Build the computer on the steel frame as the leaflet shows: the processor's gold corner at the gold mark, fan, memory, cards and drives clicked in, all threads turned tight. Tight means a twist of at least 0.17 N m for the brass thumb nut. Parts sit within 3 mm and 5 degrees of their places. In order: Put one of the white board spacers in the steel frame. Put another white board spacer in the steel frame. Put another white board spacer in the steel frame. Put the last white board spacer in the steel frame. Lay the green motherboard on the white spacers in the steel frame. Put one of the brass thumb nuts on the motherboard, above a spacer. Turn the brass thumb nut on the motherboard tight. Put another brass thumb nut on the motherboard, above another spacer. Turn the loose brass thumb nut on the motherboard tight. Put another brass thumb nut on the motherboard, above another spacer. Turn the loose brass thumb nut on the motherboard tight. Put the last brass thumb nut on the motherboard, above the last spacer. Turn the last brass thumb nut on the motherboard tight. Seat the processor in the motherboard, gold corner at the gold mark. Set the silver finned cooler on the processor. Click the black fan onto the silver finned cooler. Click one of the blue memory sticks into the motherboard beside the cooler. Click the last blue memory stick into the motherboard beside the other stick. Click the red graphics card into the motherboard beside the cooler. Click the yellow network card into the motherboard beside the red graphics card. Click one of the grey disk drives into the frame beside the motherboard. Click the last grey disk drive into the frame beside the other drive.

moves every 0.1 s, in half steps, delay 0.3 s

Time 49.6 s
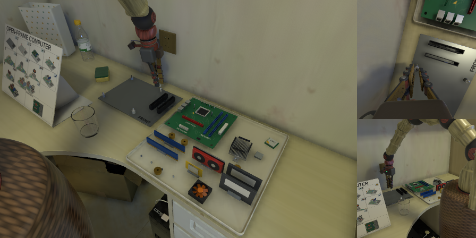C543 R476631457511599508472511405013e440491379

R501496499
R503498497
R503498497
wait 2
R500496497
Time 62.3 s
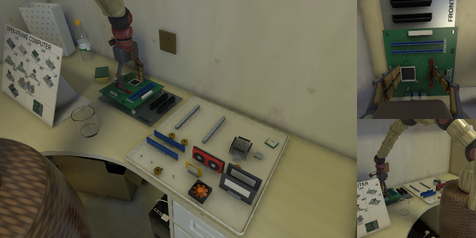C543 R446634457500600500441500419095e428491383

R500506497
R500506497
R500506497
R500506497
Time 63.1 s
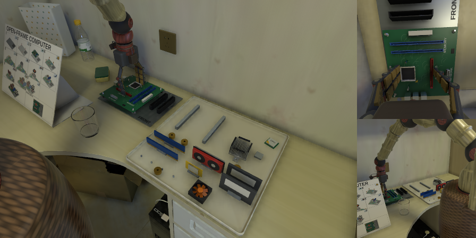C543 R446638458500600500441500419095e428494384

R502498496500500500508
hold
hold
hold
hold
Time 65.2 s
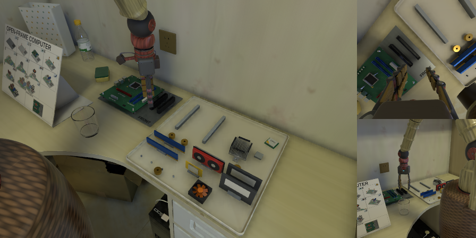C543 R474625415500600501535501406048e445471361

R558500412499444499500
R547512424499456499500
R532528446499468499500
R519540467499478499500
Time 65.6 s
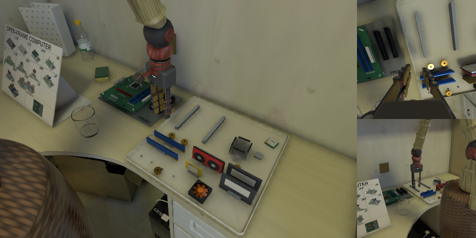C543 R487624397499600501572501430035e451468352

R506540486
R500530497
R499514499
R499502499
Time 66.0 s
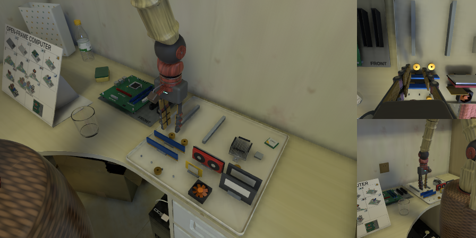C543 R493632387500600500585500447035e459472349

R499496499500500500500
hold
hold
hold
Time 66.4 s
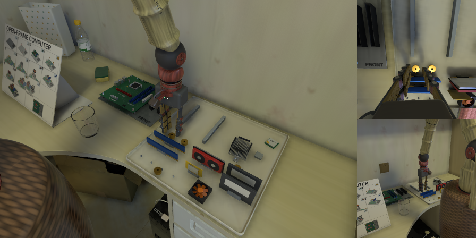C543 R494635387500600500585500447035e460473349

hold
R496496498
R494496500
R494498500
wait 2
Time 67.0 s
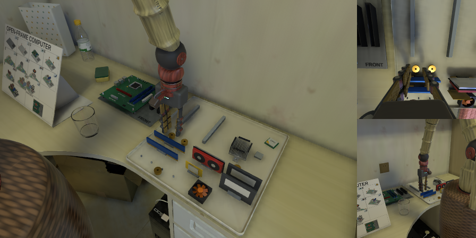C543 R493635387500600500585500447035e460473350

hold
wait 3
R499506499
R499518499
R496520498
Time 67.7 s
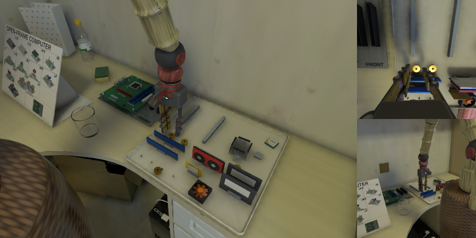C543 R493635387500600500585500447035e460474350

R497514500501498499484
R497506500
R497502497
hold
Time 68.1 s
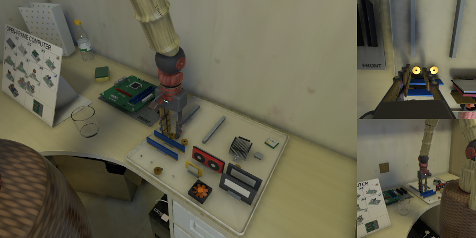C543 R493639387500600500585500447035e461476351

R499498499
hold
hold
hold
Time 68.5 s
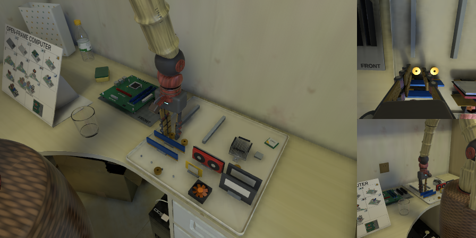C543 R493640387500600500585500448024e461477351

R499496499500500500495
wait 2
R496476501500498500500
R491456508500494500500
R482448530500486500500
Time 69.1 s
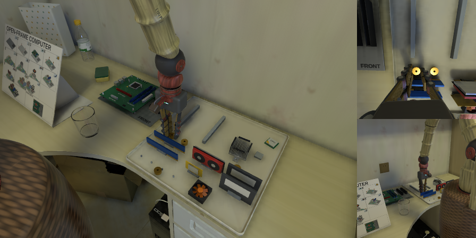C543 R493640387500600500585500448022e461477351

R466454552500474500500
R454466583500458500500
R443476601500448500500
R438484608500438500500
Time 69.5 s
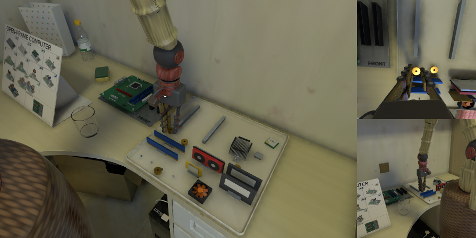C543 R492633390500600500588500452022e458472350

R438484608501432501500
R438484605501426501500
R438482605501424501500
R438482608501420501500
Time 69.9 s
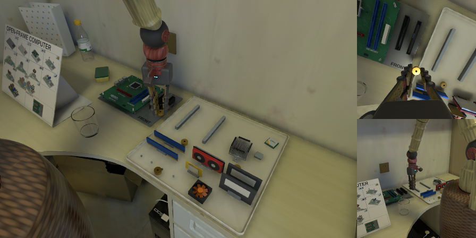C543 R479628412501600499600499492022e446473362

R440482609504420502500
R440484606503420503500
R440484606501420501500
R440484609503422500500
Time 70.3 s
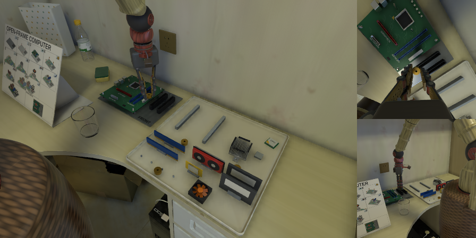C543 R468625432501600499592500540022e440477369

R440484606503428500500
R441484602501434501500
R444486599501440501500
R451496588503452503500
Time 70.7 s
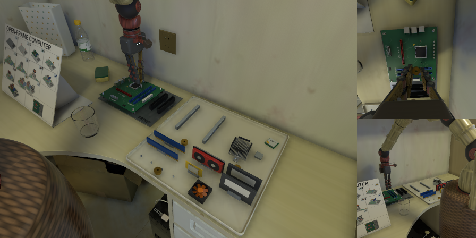C543 R453622458501600499549500587022e429486382

R458510573504462502500
R474528548503474500500
R485540528503482500500
R495540510
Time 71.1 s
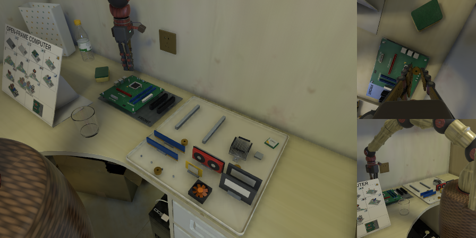C543 R441621478500600499511501599022e423499390

R500530500
R503512497
R502502496500500500500
hold
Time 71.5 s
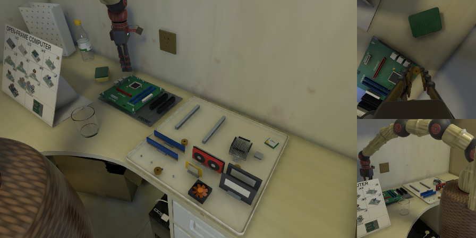C543 R438628484500600500500500600022e422507393

hold
hold
hold
R502494496
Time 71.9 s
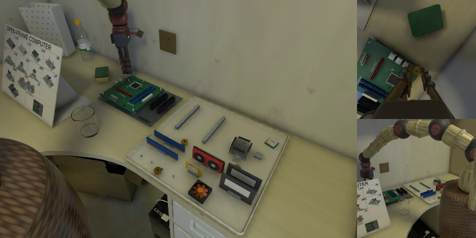C543 R438631484500600500500500600022e422509393

R504494496
hold
R503496494
hold
hold
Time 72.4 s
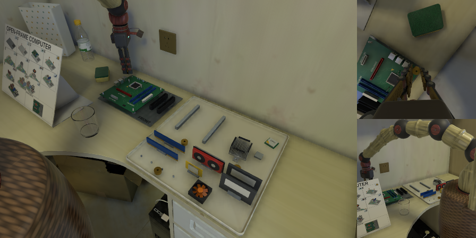C543 R439630484500600500500500600022e423509393

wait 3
R503498497
R506498497
R509500498
R510498496
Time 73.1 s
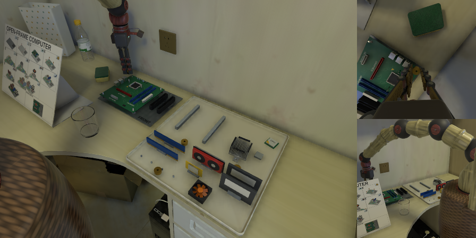C543 R439630484500600500500500600022e423509393

R509500495
R506498497
R504500496
R503498497
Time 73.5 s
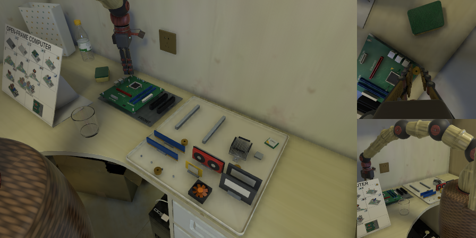C543 R440631484500600500500500600022e424510393

R503500497
R501504499
R502508496
R500508497
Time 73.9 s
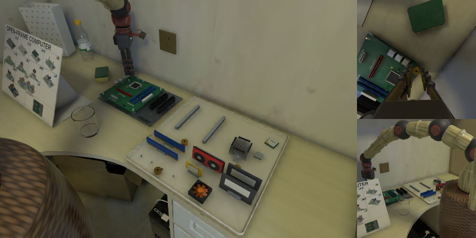C543 R441632484500600500500500600022e424510393

R500506497
R500502497
hold
hold
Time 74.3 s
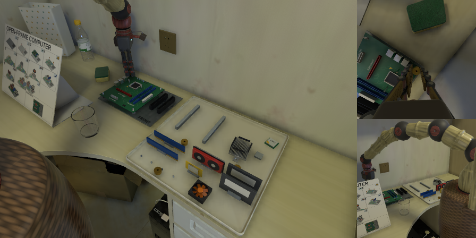C543 R441634484500600500500500600022e424512394

R500502497500548500500
R500502497501598499500
R500502497501622499500
R503502497500624500500
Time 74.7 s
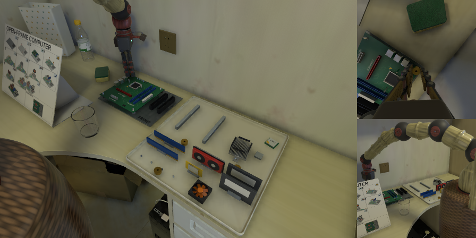C543 R441634484500600500503500600022e424512394

R503502497500624500500
R503502497501624499500
R502502496501626499500
R502502496501626499500
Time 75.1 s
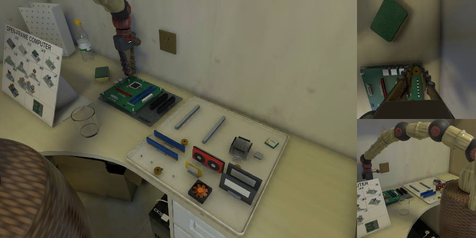C543 R441634484500600500570500572022e424513394

R502502496501624499500
R502502496501624499500
R502502496500624500500
R502502496500626500500
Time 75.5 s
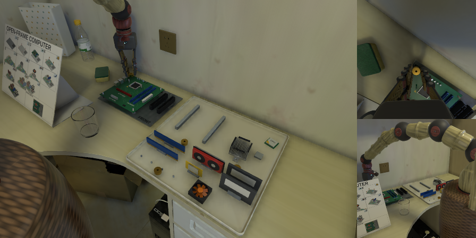C543 R441634484500600500598500480022e424512394

R502502496501626499500
R502502496500624497500
R502502496500624497500
R502502496500624500500
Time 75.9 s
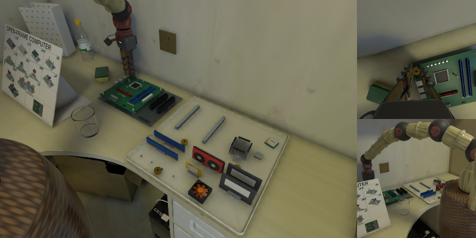C543 R441634484500600500546500411022e424512394

R502502496501624499500
R502502496501626499500
R500502497500626497500
R500502497499616499510
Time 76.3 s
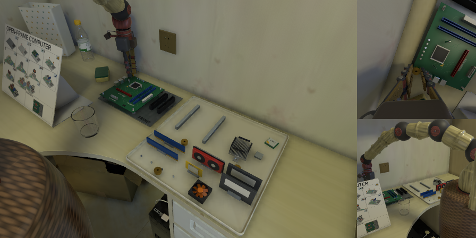C543 R441634484500600500461500408022e424512394

R502502496500574500507
R502502496501530499500
hold
R499494496500494500500
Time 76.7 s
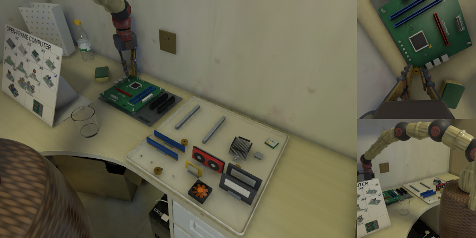C543 R441634484500600499405500467022e424512394

R500490494500456500500
R502492496501414501500
R502494496501392501500
R502496496500388500500
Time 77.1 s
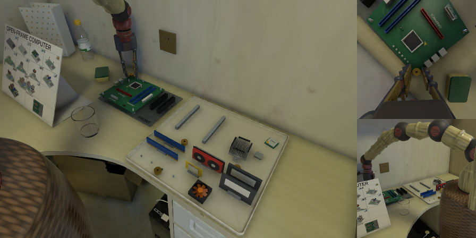C543 R441635484500600500404500472029e424512394

R502496496500386500500
R500496497500386500500
R503496497500388503500
R503494497500388503500
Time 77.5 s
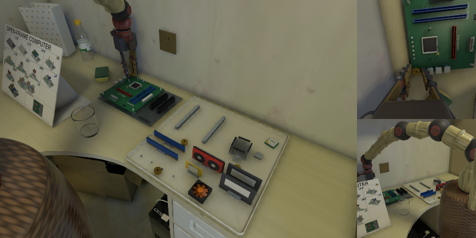C543 R441635483500600500445500417029e424511394

R503486497501388501500
R500476497500388500500
R500478497500388500500
R500490497500386500500
